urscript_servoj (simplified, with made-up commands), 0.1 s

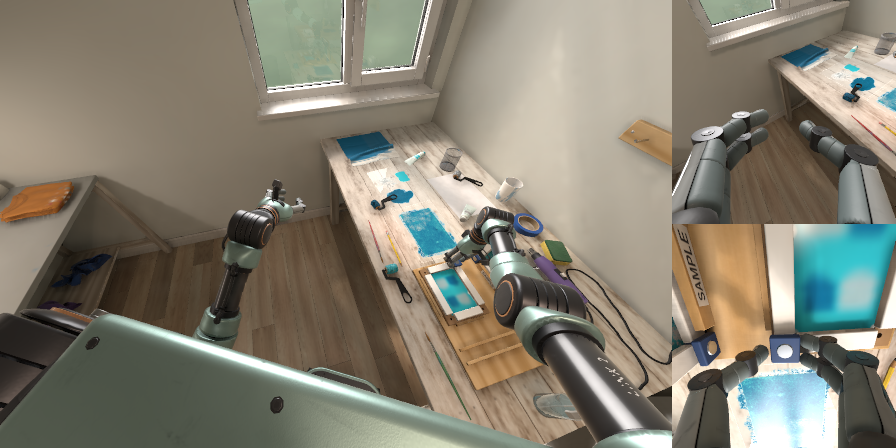R joints 49 8 26 7 -77 -127, 623 -316 52, -1 3 -100, -49 87 4, 34, tips 0 -26 144, 12 25 145, -12 25 146. L joints -5 8 128 0 -63 88, 559 272 295, 87 5 -49, -3 -99 -17, 34, tips 0 26 145, 12 -25 146, -12 -25 146. Torso joints 812. Base. Head 14 52. Camera 126 18 786, 60 15 -79, 24 -97 0
right: servoj([0.8515, 0.1404, 0.4620, 0.1269, -1.3353, -2.2221])
right: rq_move(187)
right: set_thumb([0.000, -0.026, 0.144])
right: set_index([0.012, 0.025, 0.145])
right: set_middle([-0.012, 0.025, 0.146])
left: servoj([-0.0854, 0.1459, 2.2396, 0.0059, -1.0936, 1.5371])
left: rq_move(187)
left: set_thumb([0.000, 0.026, 0.145])
left: set_index([0.012, -0.025, 0.146])
left: set_middle([-0.012, -0.025, 0.146])
set_torso([0.812])
set_base([0.000, 0.000, 0.0000])
set_head([0.2450, 0.9068])

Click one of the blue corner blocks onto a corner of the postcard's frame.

right: servoj([0.8268, 0.1397, 0.5139, 0.1269, -1.3635, -2.2159])
right: rq_move(179)
right: set_thumb([0.000, -0.027, 0.144])
right: set_index([0.012, 0.027, 0.146])
right: set_middle([-0.012, 0.029, 0.147])
left: servoj([-0.0857, 0.1461, 2.2406, 0.0058, -1.0943, 1.5372])
left: rq_move(186)
left: set_middle([-0.012, -0.025, 0.147])
set_base([0.000, 0.000, 0.0003])
